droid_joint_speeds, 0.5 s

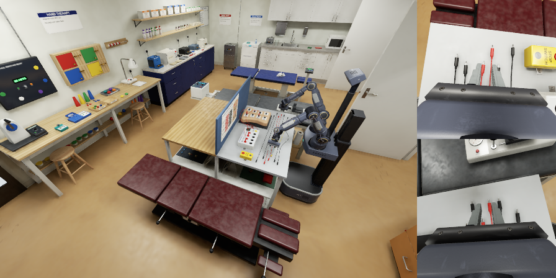R joints -4 36 -14 101 -63 57 -49, 470 -393 86, 0 -60 -80, -100 6 -5, 23. L joints 4 33 -19 99 -66 46 -61, 468 482 86, 6 59 -80, 100 -1 6, 23. Torso joints 522. Base. Camera 474 1802 1270, 34 -69 -64, -90 -43 -2

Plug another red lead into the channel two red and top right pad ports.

[-0.08, 0.24, -0.12, 0.06, -0.28, 0.00, 0.26, 0.79, -0.11, 0.24, -0.17, 0.10, -0.42, -0.04, 0.40, 0.79, 0.000, 0.000, 0.000, 0.000]
